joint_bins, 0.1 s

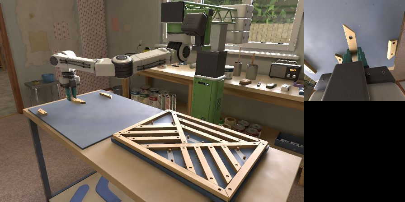R joints 5 81 78 60 -76 -95 -149, 817 -374 79, 1 0 -100, 100 -8 1, 21. Torso joints 350. Base. Camera 1324 698 468, -69 -63 -35, -67 74 0

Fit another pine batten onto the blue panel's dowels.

112 128 132 150 124 127 142 0 128 128 128 128
